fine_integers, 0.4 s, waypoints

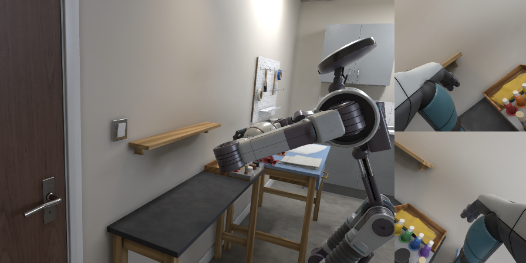R 531 -536 1039, 46 8 -88, 87 14 47, 119, tips 21 -14 152, 30 130 154, 6 130 155. L 546 -111 1038, 45 -8 -89, -88 16 -45, 119, tips 21 14 152, 30 -130 154, 6 -130 155. Base. Camera 51 1520 1437, 44 -88 -19, -89 -46 6
53071,-53551,103931,17960,21193,5335,11900,2119,-1387,15174,3024,12962,15360,553,13018,15487,54584,-11074,103806,-17882,21471,-5121,11900,2116,1397,15163,3026,-12953,15353,582,-13012,15465,0,0,0

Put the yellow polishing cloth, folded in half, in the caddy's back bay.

done
